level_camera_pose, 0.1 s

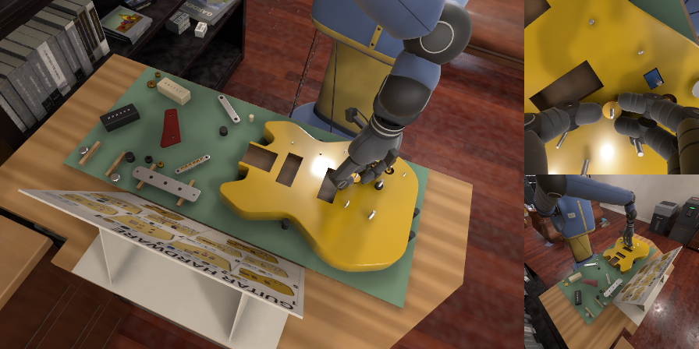R 257 657 405, 0 100 -1, 85 1 53, 15, tips 0 -22 158, 15 16 161, -15 14 160. Base. Camera 716, 6 85 52, 100 -8 0
R564664351500600499585501553015t500500500i500500500m500500500 B500500500

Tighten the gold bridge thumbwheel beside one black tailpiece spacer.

R564663351499600500554501584018t500499500i500501500m500502500
